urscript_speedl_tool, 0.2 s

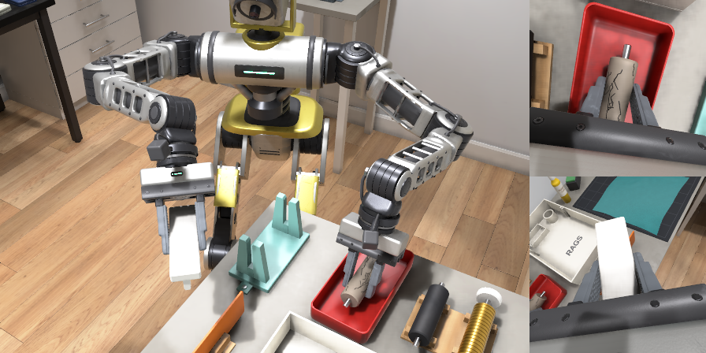R -132 597 570, 11 64 -76, -99 0 -14, 43. L 160 766 627, -18 94 -29, -83 1 55, 35. Base. Camera 1599, -1 63 78, 100 2 0

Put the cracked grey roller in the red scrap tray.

speedl(in_tool([0.000, 0.000, 0.000, 0.00, 0.00, 0.00]), a=5) # right
rq_move(180) # right
speedl(in_tool([-0.012, 0.000, 0.041, 0.00, 0.00, 0.00]), a=5) # left
rq_move(199) # left
set_base([0.000, 0.000, 0.00])
